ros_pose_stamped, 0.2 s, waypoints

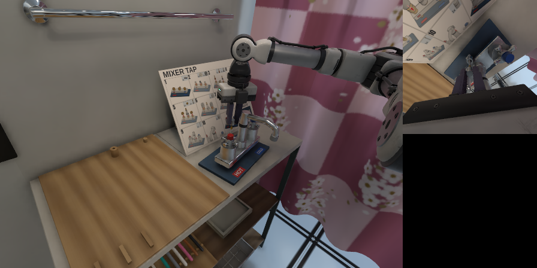R 671 -78 137, 0 -1 -100, -30 -95 1, 15. Base. Camera 232 351 451, 70 -49 -53, -54 -84 5
pose: {position: {x: 0.6714, y: -0.0776, z: 0.1366}, orientation: {x: 0.988, y: -0.154, z: 0.000, w: 0.003}}
gripper: {position: 0.0151}
base: {forward: 0.0000, left: 0.0000, turn_left: 0.000}

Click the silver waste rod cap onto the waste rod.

pose: {position: {x: 0.6713, y: -0.0776, z: 0.1307}, orientation: {x: 0.988, y: -0.154, z: 0.000, w: 0.003}}
gripper: {position: 0.0000}
